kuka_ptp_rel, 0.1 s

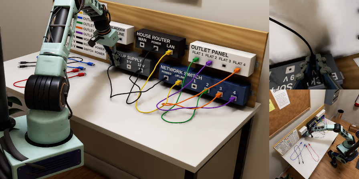R joints -50 43 -7 73 -10 41 32, 556 478 864, 40 15 -90, -35 94 0, 11. Torso joints 228. Base. Camera -345 -1007 1492, 52 75 -41, 83 -55 4

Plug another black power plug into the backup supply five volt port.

PTP_REL {A1 -0.18, A2 0.08, A3 -0.13, A4 -0.03, A5 -0.17, A6 -0.01, A7 0.14}
GRIP(31.7)
